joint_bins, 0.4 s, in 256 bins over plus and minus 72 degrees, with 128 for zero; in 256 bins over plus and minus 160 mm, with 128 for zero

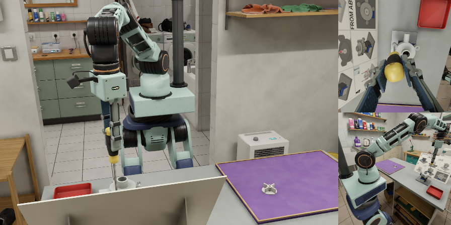R joints 34 52 33 48 -25 85 61, 633 -226 275, -1 0 -100, -94 -33 0, 31. Torso joints 400. Base. Camera 1452 -251 636, -92 20 -34, 22 97 -2

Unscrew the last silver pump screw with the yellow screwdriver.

133 131 142 128 117 131 51 0 128 128 128 128
